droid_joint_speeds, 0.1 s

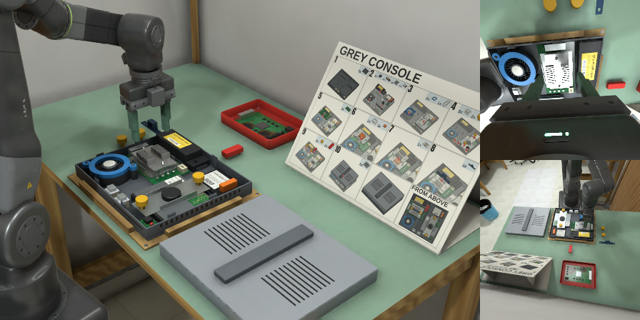R joints -20 18 95 0 67 -62, 454 72 88, 0 0 -100, 99 -14 0, 67. Torso joints 300. Base. Camera -286 -892 734, 63 58 -52, 68 -73 0

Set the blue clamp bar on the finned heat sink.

[-0.25, 0.33, -0.46, 0.00, 0.13, 0.25, 0.67, 0.000, 0.000, 0.000, 0.00]
